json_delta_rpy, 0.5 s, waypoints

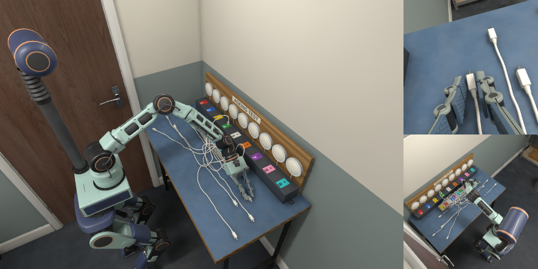R 597 -339 23, 3 -76 -64, -100 -4 0, 18. Base. Camera 117 -855 1024, 32 67 -66, 89 -46 -4

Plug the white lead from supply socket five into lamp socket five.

{"arm": {"position": {"x": 0.2, "y": -1.2, "z": -4.0}, "rotation": {"roll": 0.2, "pitch": 0.1, "yaw": 0.4}, "grip": 0.00}, "base": {"forward": 0.0, "left": -0.1, "turn_left": 0.0}}
